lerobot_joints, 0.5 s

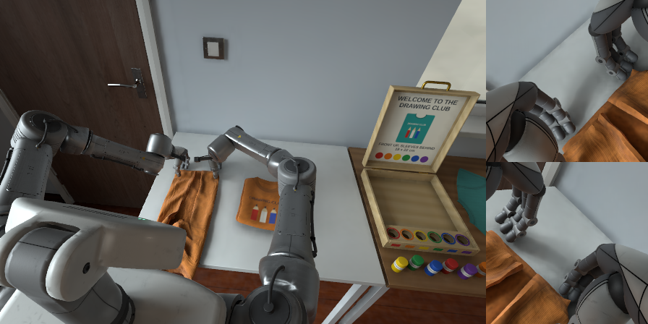R joints 80 26 -82 58 -110 49 -141, 752 25 19, -7 -1 -100, 95 31 -7, 37, tips 14 24 134, 25 78 135, 7 77 135, -11 78 132. L joints 88 48 -113 95 49 -39 88, 737 165 20, -7 -1 -100, -99 11 7, 37, tips 14 -24 134, 25 -77 136, 6 -77 135, -12 -78 132. Torso joints 633. Base. Camera -32 -180 863, 71 8 -70, 14 -99 4
{"right_j1.pos": 80.1, "right_j2.pos": 25.6, "right_j3.pos": -82.3, "right_j4.pos": 57.5, "right_j5.pos": -109.9, "right_j6.pos": 48.6, "right_j7.pos": -141.3, "right_grip.pos": 36, "right_thumb_x.pos": 14.3, "right_thumb_y.pos": 24.3, "right_thumb_z.pos": 134.1, "right_index_x.pos": 24.9, "right_index_y.pos": 77.6, "right_index_z.pos": 135.0, "right_middle_x.pos": 6.6, "right_middle_y.pos": 77.2, "right_middle_z.pos": 135.2, "right_ring_x.pos": -11.2, "right_ring_y.pos": 77.5, "right_ring_z.pos": 131.7, "left_j1.pos": 87.6, "left_j2.pos": 48.1, "left_j3.pos": -113.1, "left_j4.pos": 95.3, "left_j5.pos": 49.4, "left_j6.pos": -38.7, "left_j7.pos": 88.2, "left_grip.pos": 36, "left_thumb_x.pos": 14.2, "left_thumb_y.pos": -24.1, "left_thumb_z.pos": 134.1, "left_index_x.pos": 25.0, "left_index_y.pos": -77.1, "left_index_z.pos": 135.6, "left_middle_x.pos": 6.4, "left_middle_y.pos": -77.2, "left_middle_z.pos": 135.0, "left_ring_x.pos": -11.7, "left_ring_y.pos": -77.6, "left_ring_z.pos": 131.6, "t1.pos": 633.4, "forward.pos": 0.0, "left.pos": 0.0, "turn_left.pos": 0.0}

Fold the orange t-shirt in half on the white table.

{"right_j1.pos": 79.8, "right_j2.pos": 25.4, "right_j3.pos": -82.3, "right_j4.pos": 57.2, "right_j5.pos": -110.0, "right_j6.pos": 48.3, "right_j7.pos": -141.5, "right_grip.pos": 36, "right_thumb_x.pos": 13.7, "right_thumb_y.pos": 24.3, "right_thumb_z.pos": 134.1, "right_index_x.pos": 24.9, "right_index_y.pos": 77.7, "right_index_z.pos": 135.0, "right_middle_x.pos": 6.5, "right_middle_y.pos": 77.7, "right_middle_z.pos": 135.2, "right_ring_x.pos": -11.2, "right_ring_y.pos": 77.6, "right_ring_z.pos": 131.7, "left_j1.pos": 86.9, "left_j2.pos": 47.7, "left_j3.pos": -113.0, "left_j4.pos": 94.8, "left_j5.pos": 48.8, "left_j6.pos": -38.5, "left_j7.pos": 88.4, "left_grip.pos": 36, "left_thumb_x.pos": 13.8, "left_thumb_y.pos": -23.7, "left_thumb_z.pos": 134.1, "left_index_x.pos": 24.9, "left_index_y.pos": -77.2, "left_index_z.pos": 135.6, "left_middle_x.pos": 6.3, "left_middle_y.pos": -77.3, "left_middle_z.pos": 134.9, "left_ring_x.pos": -11.6, "left_ring_y.pos": -77.6, "left_ring_z.pos": 131.6, "t1.pos": 633.2, "forward.pos": -0.1, "left.pos": 0.1, "turn_left.pos": 0.0}
